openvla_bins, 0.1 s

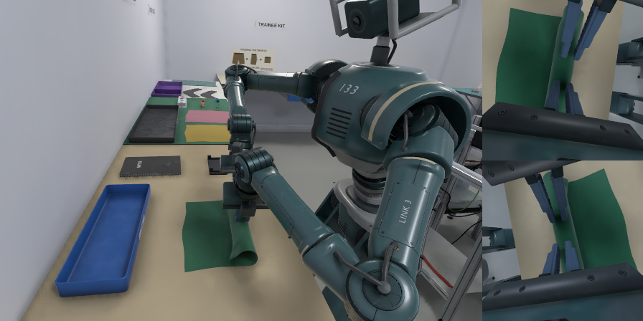R -1 107 796, 1 100 -9, -99 -1 -13, 12. L 4 142 736, -10 64 76, 99 2 12, 12. Base. Camera 493, 6 -91 -41

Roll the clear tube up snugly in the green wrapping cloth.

129 130 129 128 128 128 27 123 128 127 128 128 128 28 128 128 128
